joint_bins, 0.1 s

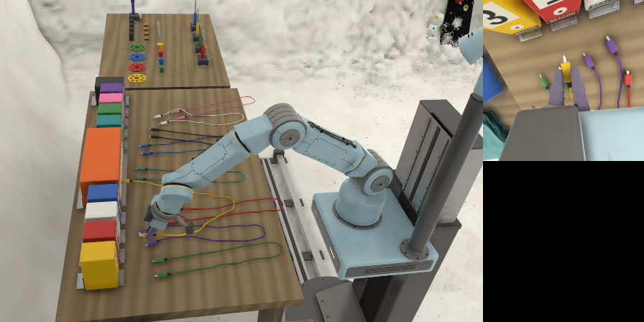R joints -12 50 -5 78 -12 32 7, 748 94 102, 42 -2 -91, -6 -100 0, 11. Torso joints 539. Base. Camera 719 1064 1138, -18 -77 -62, -98 17 7

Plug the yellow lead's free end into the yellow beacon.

125 131 127 121 127 133 128 0 128 128 128 128
